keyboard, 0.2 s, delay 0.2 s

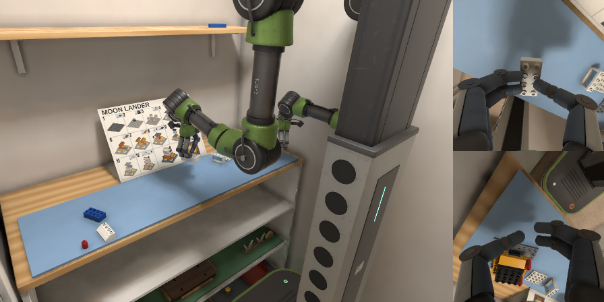R 266 551 1194, 0 100 0, -3 0 -100, 13, tips 0 -14 128, 12 16 130, -12 17 130. L -128 504 987, -1 100 -1, 40 1 92, 14, tips 0 16 130, 12 -16 131, -12 -16 131. Base. Camera 626, 1 44 90, 100 -3 0

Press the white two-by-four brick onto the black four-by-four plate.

R> s1 x1 thumb 0 2 0 index 0 -2 -1 L> d40 w44 e1 x14
